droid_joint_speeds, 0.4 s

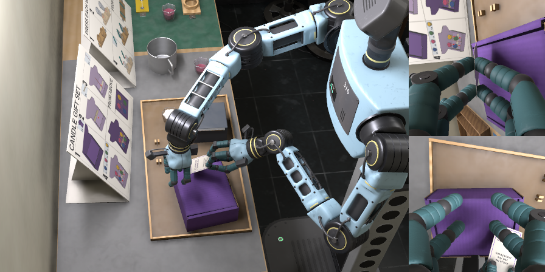R joints 82 -3 -92 50 -99 80 -44, 563 34 164, 8 1 -100, 13 -99 0, 30, tips 19 -23 131, 19 23 131, -19 23 131, -19 -23 131. L joints 12 17 -59 118 -22 -71 51, 452 -19 147, 79 -22 -57, -55 14 -82, 0, tips 19 3 130, 19 -8 131, -19 -6 131, -19 6 130. Torso joints 795. Base. Camera 658 1068 1663, -10 -61 -79, -99 13 2

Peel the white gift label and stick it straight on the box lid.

[-0.01, 0.19, -0.06, 0.53, -0.07, 0.00, 0.35, 0.73, 0.000, 0.000, 0.000, 0.000, 0.000, 0.000, 0.000, 0.000, 0.000, 0.000, 0.000, 0.000, -0.10, -0.17, 0.01, -0.17, -0.46, -0.33, 0.41, 1.00, 0.000, 0.000, 0.000, 0.000, 0.000, 0.000, 0.000, 0.003, -0.003, 0.000, 0.000, 0.000, -0.001, 0.000, 0.000, 0.000]
